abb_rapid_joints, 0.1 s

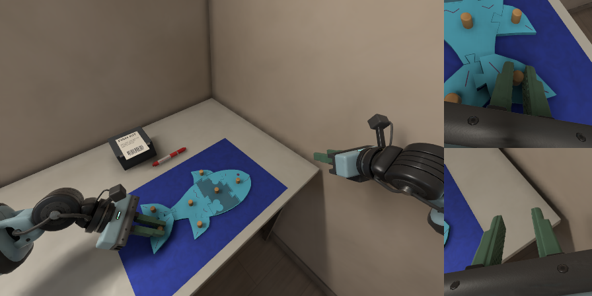R joints 58 63 -33 129 -139 63 39, 538 -283 137, 74 20 -64, 26 -97 0, 32. L joints 54 64 -48 124 -83 49 -51, 378 159 36, 4 -77 -63, -100 -5 0, 13. Torso joints 385. Base. Head 0 46. Camera 203 0 509, 70 0 -72, 0 -100 0
T_ROB_R: MoveAbsJ [58.0,62.7,-32.8,129.0,-139.1,63.4,39.5], vmax, fine, tool0;
T_ROB_R: g_MoveTo 32.3;
T_ROB_L: MoveAbsJ [53.9,64.2,-48.2,124.4,-83.4,49.2,-50.7], vmax, fine, tool0;
T_ROB_L: g_MoveTo 12.5;
Set_torso [385.3];
Set_base [0.0,0.0,0.0];
Set_head [0.0,45.8];

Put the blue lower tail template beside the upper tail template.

T_ROB_L: MoveAbsJ [53.6,64.0,-48.4,124.1,-83.7,48.9,-51.0], vmax, fine, tool0;
T_ROB_L: g_MoveTo 0.0;
